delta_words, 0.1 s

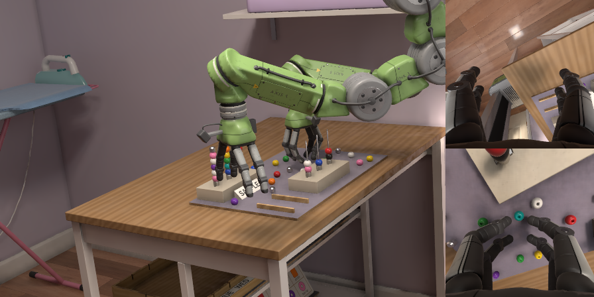R 172 630 2092, 0 100 0, -87 0 -48, 25, tips 18 -21 147, 18 20 147, -18 20 146, -18 -20 146. L -14 519 1580, 0 100 0, -43 0 90, 126, tips 18 74 147, 18 -74 147, -18 -74 147, -18 74 147. Base. Camera 676, -3 27 96, 99 11 0

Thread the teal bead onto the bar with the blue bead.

R down 12 away 2 close 4t500503500i500497500m500498500r500502500 L right 0 tipaway 0 B500500500
